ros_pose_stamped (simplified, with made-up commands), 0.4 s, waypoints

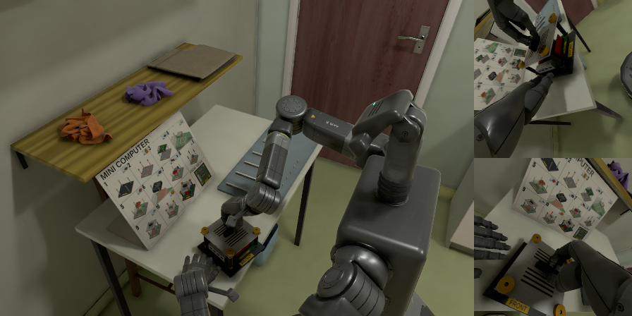R 413 13 100, 0 0 -100, 96 -29 0, 7, tips 15 37 124, 24 59 125, 5 59 125, -9 40 60, -20 39 55. L 416 211 24, 16 7 -98, -35 94 1, 30, tips 55 -104 74, 26 -143 97, 4 -153 102, -18 -145 97, -40 -123 85. Base. Camera 43 653 990, 37 -67 -64, -87 -49 0
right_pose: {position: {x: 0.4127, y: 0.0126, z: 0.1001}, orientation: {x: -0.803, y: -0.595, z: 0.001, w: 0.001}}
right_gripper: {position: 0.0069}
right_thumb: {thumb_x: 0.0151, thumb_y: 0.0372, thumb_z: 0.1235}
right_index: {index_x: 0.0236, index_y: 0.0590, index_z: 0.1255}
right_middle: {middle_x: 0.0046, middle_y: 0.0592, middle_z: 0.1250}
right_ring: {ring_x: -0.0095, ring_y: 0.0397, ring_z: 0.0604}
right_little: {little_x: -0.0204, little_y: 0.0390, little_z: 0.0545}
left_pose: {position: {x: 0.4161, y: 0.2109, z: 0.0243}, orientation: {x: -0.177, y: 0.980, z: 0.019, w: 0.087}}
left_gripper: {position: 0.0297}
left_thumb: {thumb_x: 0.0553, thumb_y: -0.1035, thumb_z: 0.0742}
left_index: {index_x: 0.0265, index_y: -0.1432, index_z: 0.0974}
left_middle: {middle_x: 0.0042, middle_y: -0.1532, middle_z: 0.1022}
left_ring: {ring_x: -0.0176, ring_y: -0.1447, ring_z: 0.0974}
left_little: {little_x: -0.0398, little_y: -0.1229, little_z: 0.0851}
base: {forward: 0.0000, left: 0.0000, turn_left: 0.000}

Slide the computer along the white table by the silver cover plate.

right_pose: {position: {x: 0.4236, y: 0.0124, z: 0.1009}, orientation: {x: -0.784, y: -0.621, z: -0.001, w: -0.002}}
right_gripper: {position: 0.0000}
right_thumb: {thumb_x: 0.0193, thumb_y: 0.0666, thumb_z: 0.1090}
right_index: {index_x: 0.0207, index_y: 0.0421, index_z: 0.1187}
right_middle: {middle_x: 0.0051, middle_y: 0.0446, middle_z: 0.1176}
right_ring: {ring_x: -0.0095, ring_y: 0.0398, ring_z: 0.0583}
right_little: {little_x: -0.0204, little_y: 0.0390, little_z: 0.0528}
left_pose: {position: {x: 0.4154, y: 0.2108, z: 0.0247}, orientation: {x: -0.179, y: 0.980, z: 0.018, w: 0.083}}
left_gripper: {position: 0.0295}
left_thumb: {thumb_x: 0.0562, thumb_y: -0.1033, thumb_z: 0.0746}
left_index: {index_x: 0.0268, index_y: -0.1428, index_z: 0.0978}
left_middle: {middle_x: 0.0047, middle_y: -0.1521, middle_z: 0.1033}
left_ring: {ring_x: -0.0175, ring_y: -0.1447, ring_z: 0.0974}
left_little: {little_x: -0.0400, little_y: -0.1223, little_z: 0.0848}
base: {forward: 0.0000, left: -0.0001, turn_left: 0.000}
